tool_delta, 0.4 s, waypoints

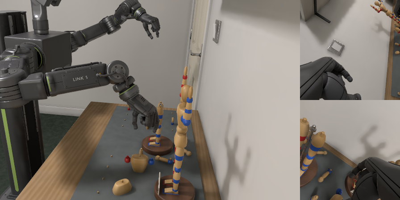R 8 387 710, 0 100 0, 97 0 -25, 33, tips 13 8 104, 13 70 105, 6 37 62, -8 34 55, -18 33 50. L 32 167 1243, 42 91 -5, -63 33 70, 17, tips 13 -19 104, 12 -60 105, 6 -37 62, -8 -33 55, -18 -33 50. Base. Camera 538, 2 38 93, 100 -6 0

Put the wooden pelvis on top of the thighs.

R399482563500500557501i500501500m500500500r500500500l501500499 L500500500500500500499t500499500i500500500m500500500l500500500 B500500500
